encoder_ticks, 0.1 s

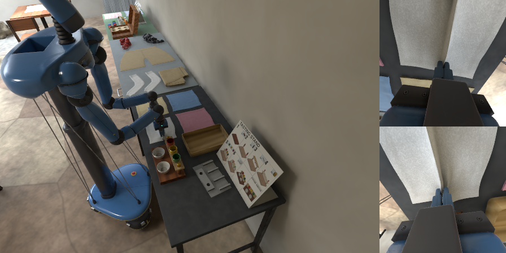R joints -36 9 92 0 -101 -67, 413 29 853, 0 0 -100, 97 23 0, 7. L joints -4 -10 112 0 -103 -73, 374 196 853, 0 0 -100, -97 -23 0, 5. Torso joints 742. Base. Camera 516 -1163 2015, 6 73 -68, 99 -11 -3
1636,2153,3091,2050,899,1287,7,2005,1938,3327,2048,879,1217,5,742,0,0,2048

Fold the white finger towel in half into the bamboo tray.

1636,2156,3108,2049,878,1287,5,2005,1942,3347,2048,855,1217,4,742,0,0,2048
